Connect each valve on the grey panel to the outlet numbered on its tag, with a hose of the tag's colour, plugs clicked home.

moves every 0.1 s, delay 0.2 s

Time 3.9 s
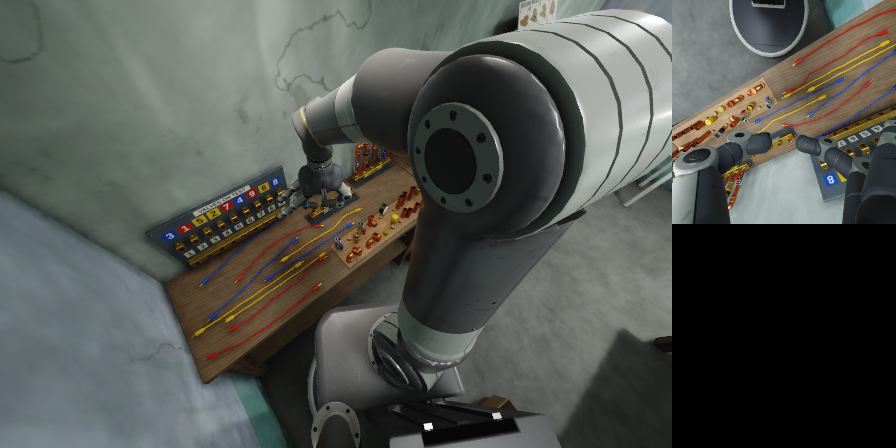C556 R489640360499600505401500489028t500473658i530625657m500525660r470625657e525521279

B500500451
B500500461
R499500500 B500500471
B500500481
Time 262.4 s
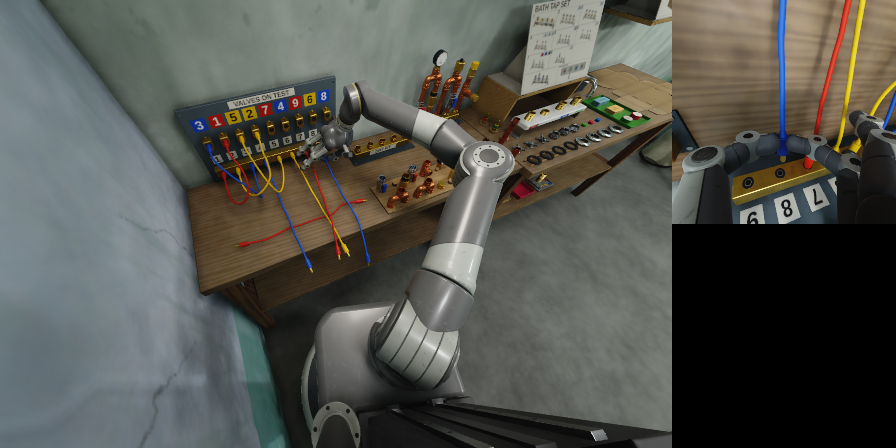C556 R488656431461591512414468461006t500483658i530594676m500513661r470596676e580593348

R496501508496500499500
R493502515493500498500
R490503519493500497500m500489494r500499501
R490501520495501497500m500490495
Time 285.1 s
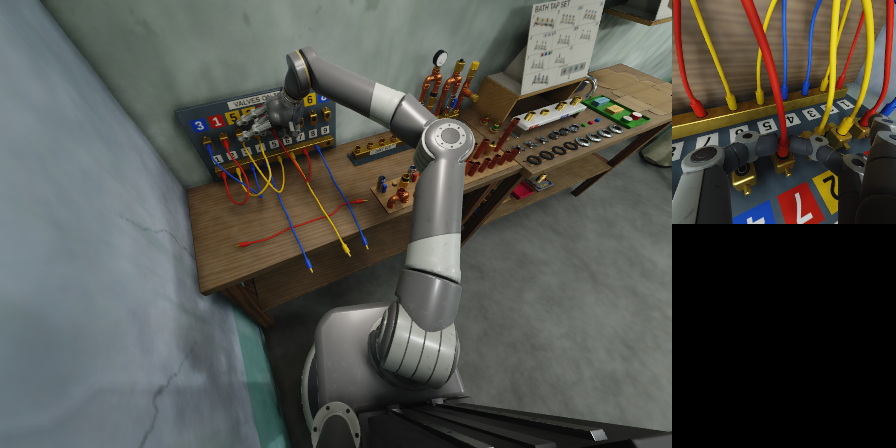C556 R445628429450584520417459463008t500482657i530611668m500514659r470609669e556584354

R497500511i500492505
R496500512
R496501514
R496501515
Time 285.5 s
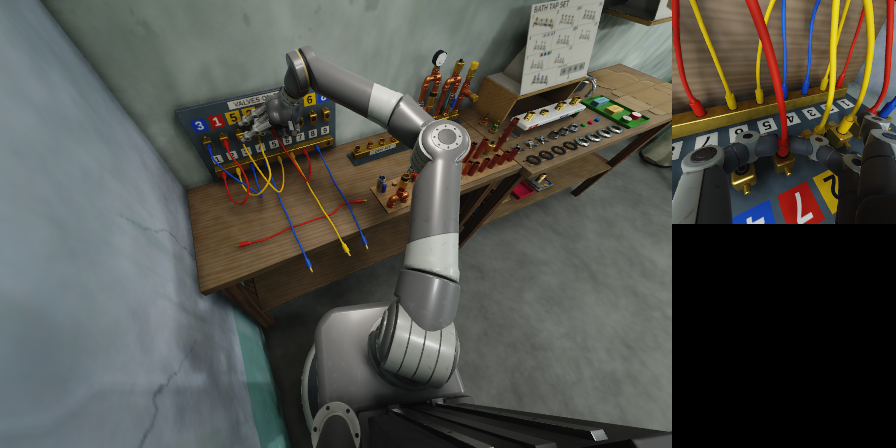C556 R444628430450584520417459463008t500483656i530601674m500514659r470604673e555585356

hold
R496500514
hold
hold
R496500512
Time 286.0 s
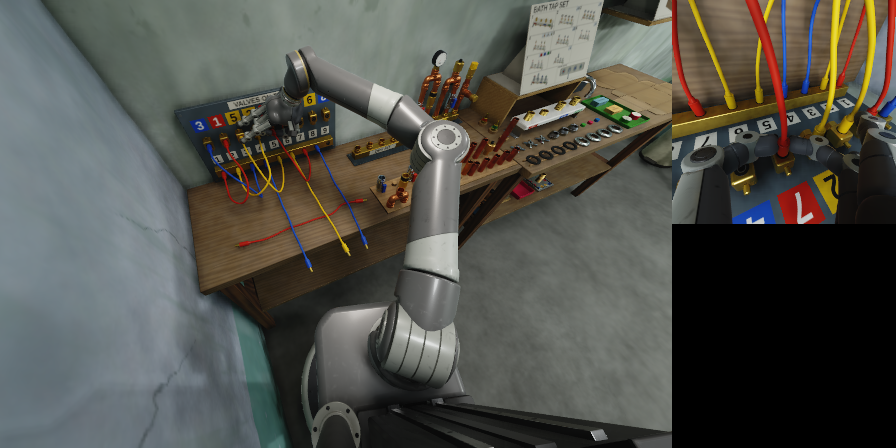C556 R444628431449584521417459463008t500483655i530599675m500514658r470604673e554585356

R497500510
R498501507
R499501505
R499501504
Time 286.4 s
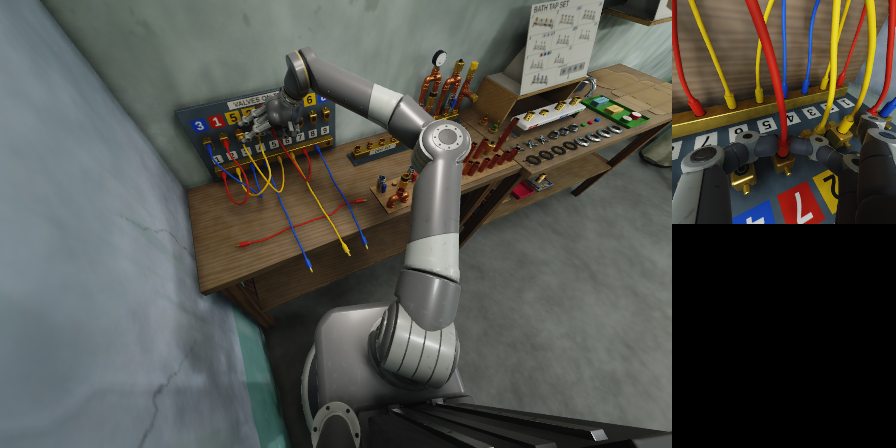C556 R444628430449584521417459463008t500483655i530599675m500514658r470604673e555585356

R498501505
R497501508
R496501512
R496502513
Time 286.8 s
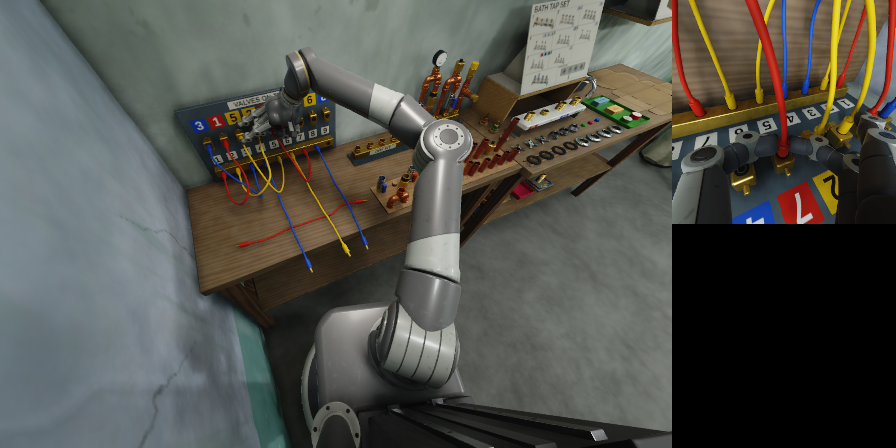C556 R444628430449584521417459463008t500483656i530599675m500514659r470604673e556585355

R495502514
R495502514
hold
R496501514
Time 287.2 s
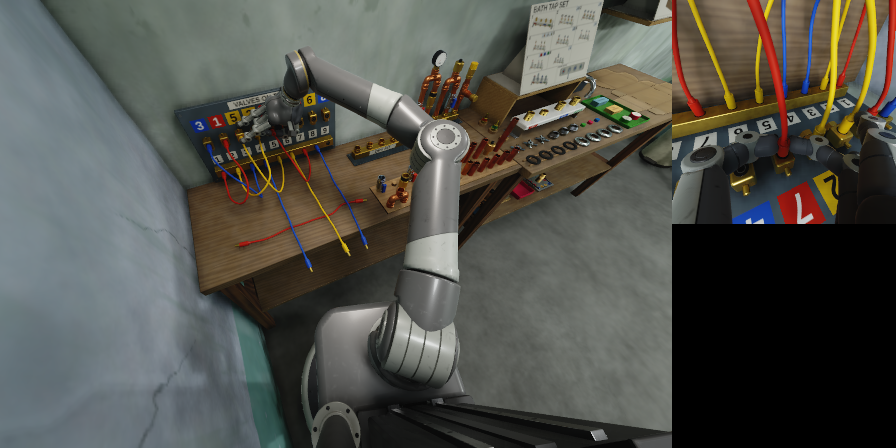C556 R443628431449584521417459463007t500483655i530599675m500514658r470604673e554585356

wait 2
R496501512
R497501510
R498501507
R498501504
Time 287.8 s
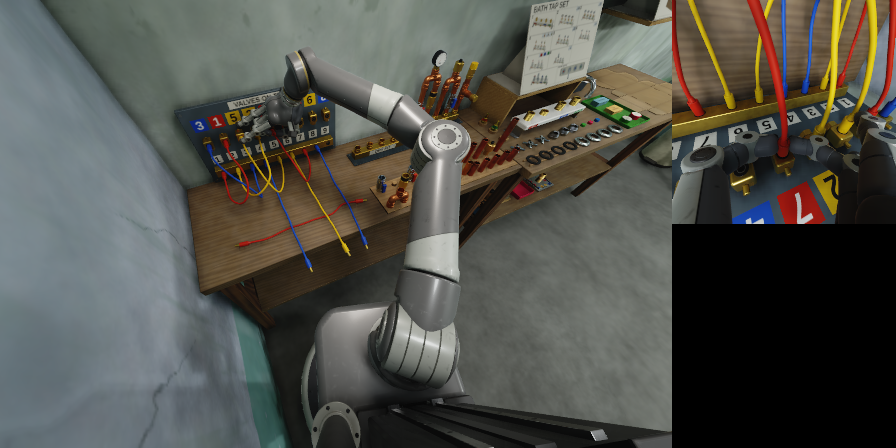C556 R444628431449584521417459463007t500483655i530599675m500514658r470604673e555585356

R498501504
R498501505
R497502508
R496502511
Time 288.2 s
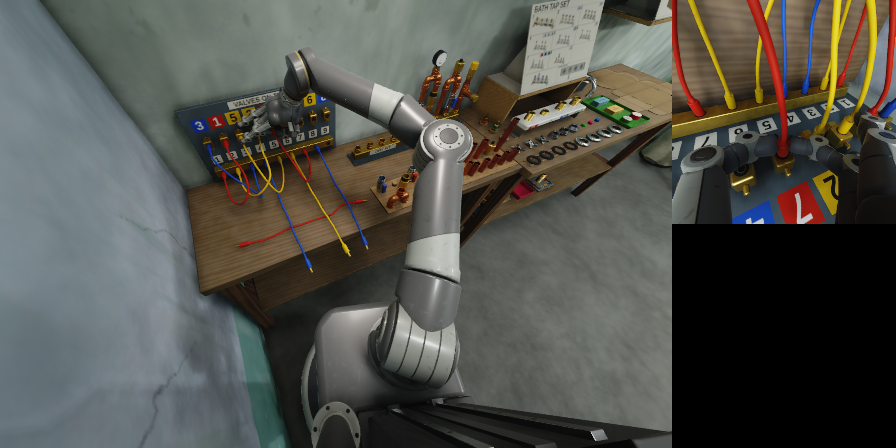C556 R444628430449584521417459463008t500483655i530599675m500514658r470604673e556584355

R495502513
R495503514
hold
hold
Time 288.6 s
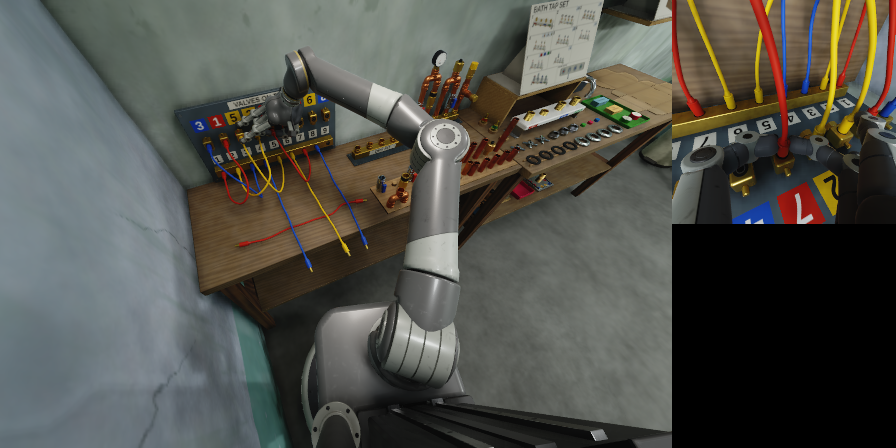C556 R443628431449584520417459463007t500483655i530599675m500514658r470604673e554585356

hold
hold
hold
R498500506r500506496e495502502
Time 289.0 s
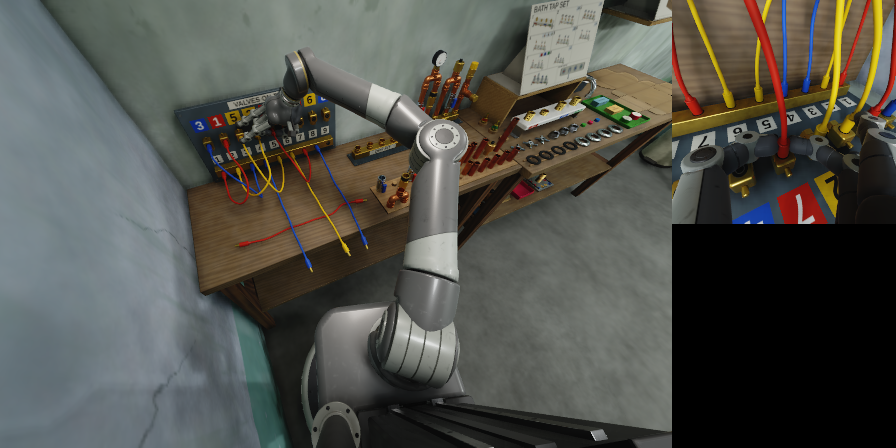C556 R443629432449584521417459463008t500483655i530599675m500514658r470604673e554585356

R500499502t500507498i500506496m500487494r500510493e499502501
Rt500499501i500518489m500499499r500517488
Rt500494502i500518488m500507501r500514490
Rt500493502i500514490m500508501
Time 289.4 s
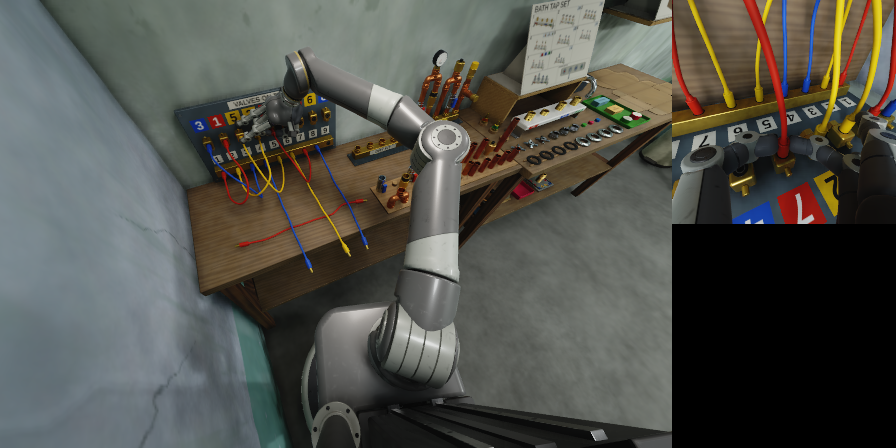C556 R444628431449584521417459463008t500483656i530602673m500514659r470608670e555585355

Rt500494502m500507501r500505496
R499500499t500497501i500506495m500503500r500506494
Ri500505496
Ri500505496r500504496
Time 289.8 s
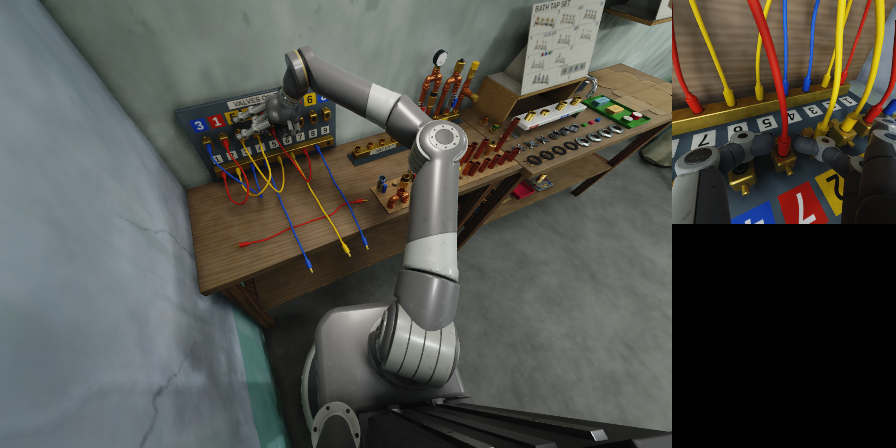C556 R443628431450584521417459463022t500476658i530618663m500522660r470620661e554585355

Ri500505496r500503497
R501499498t500498500i500504496m500502500r500503497
R503498494i500503497
R506495488r500503497
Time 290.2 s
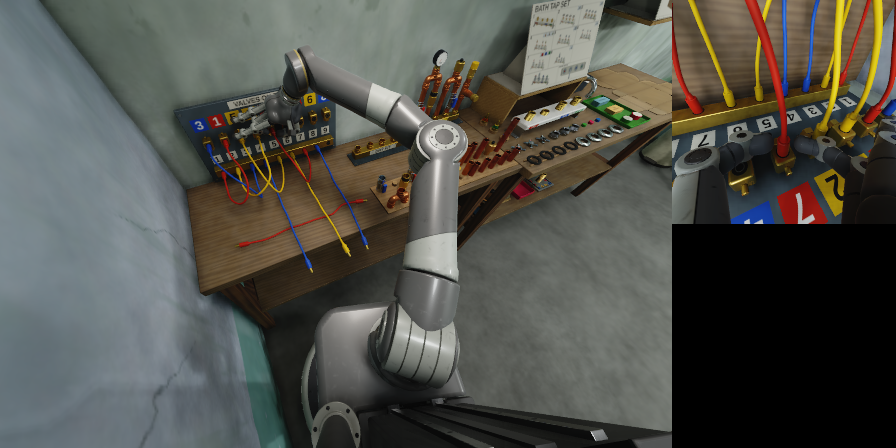C556 R443628431450584521417459463023t500475658i530622659m500522660r470620661e554585355

R510490481500500499500r500506494
R514483476500500498500
R517475472501501497500
R519475469500505497500e521476481
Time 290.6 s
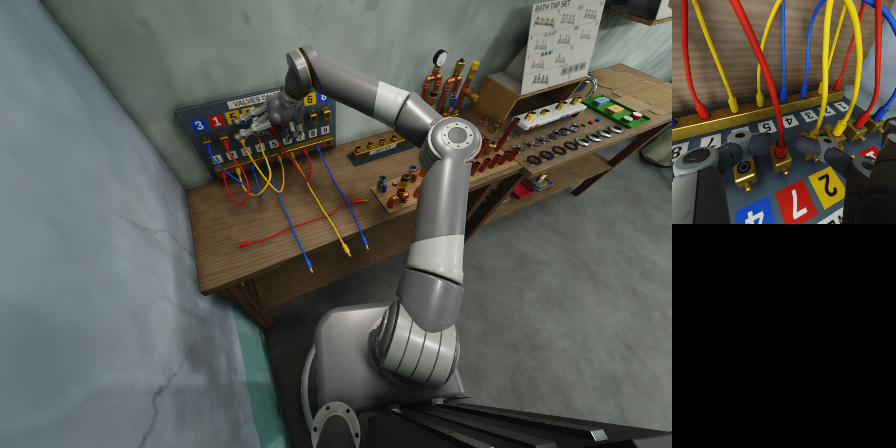C556 R447625425450584521416460463027t500474658i530624657m500524660r470618663e559583353

R518480465499511496500e520475479
R516489462498518496500e516471476
R514498459497525497500e512468474
R514503457496529498500e506468474
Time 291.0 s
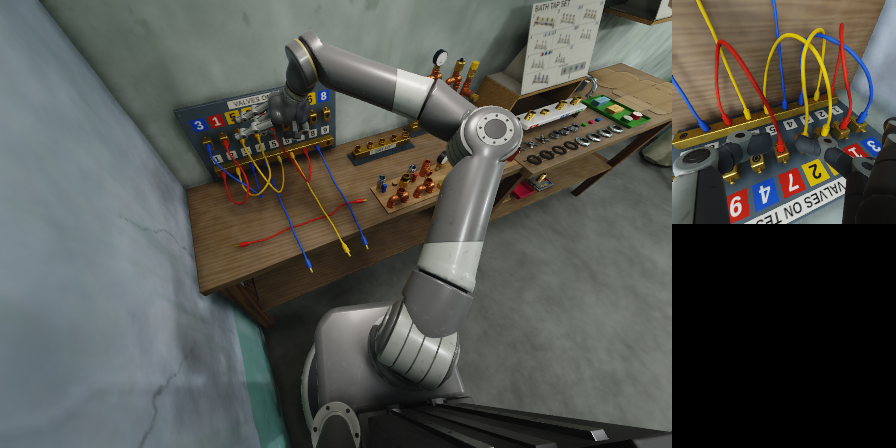C556 R455616410458586527410464473027t500474658i530624657m500524660r470619662e568572345

R514504458495529498500e501469475
R513504459495529498500e496472478
R512505461495529499500e492475481
R511508464495529499500e489478484
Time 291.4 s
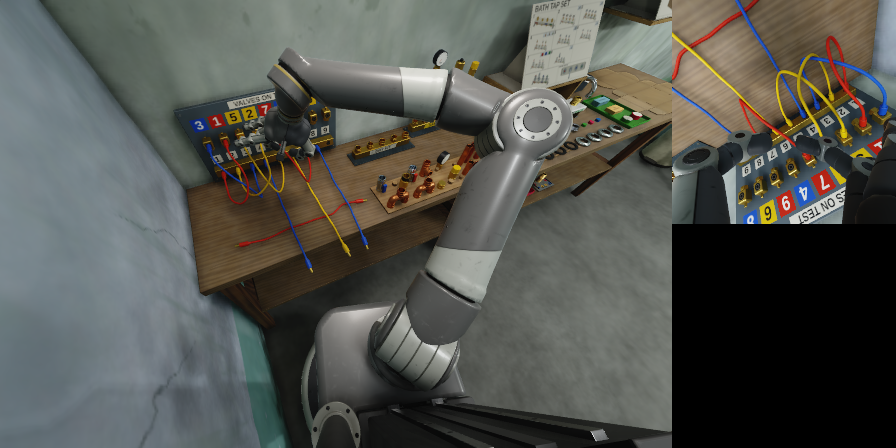C556 R461617392474589537407467516027t500474658i530624657m500524660r470619662e572558333

R510511468495529500500
R508513470495529500500
R508514470495529501500
R508514470496529501500e487491496
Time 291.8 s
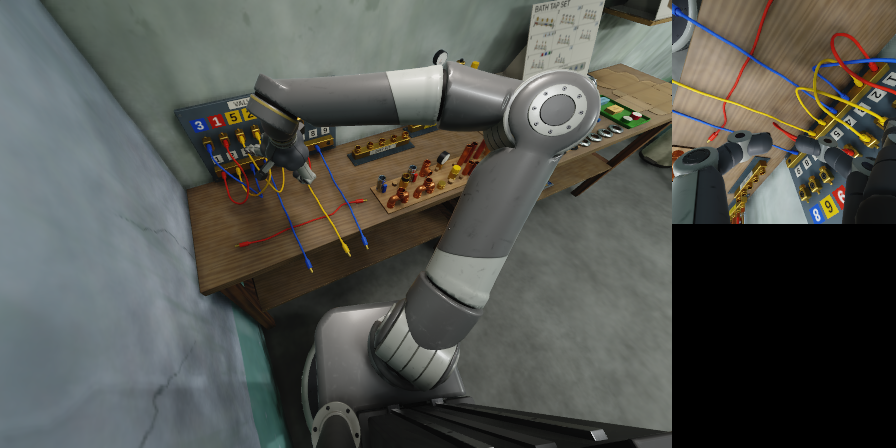C556 R467621377492592539424469557027t500474658i530624657m500524660r470619662e568548325

R508513471496529502500
R508513471496529503500
R508513470496529503500
R508513470496529503500e493498500
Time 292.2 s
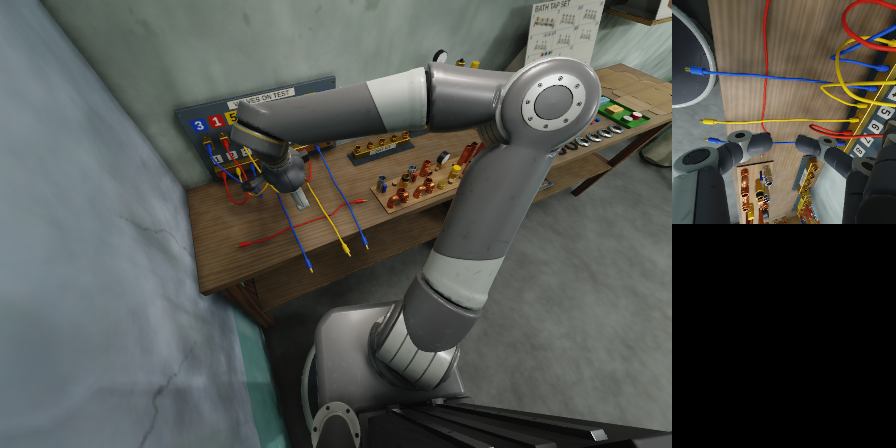C556 R470627363506594534458471586027t500474658i530624657m500524660r470619662e563544323

R508513471497529503500e495500502
R508513471498529503500e497501502
R508514471498529504500
R508516473498529504500
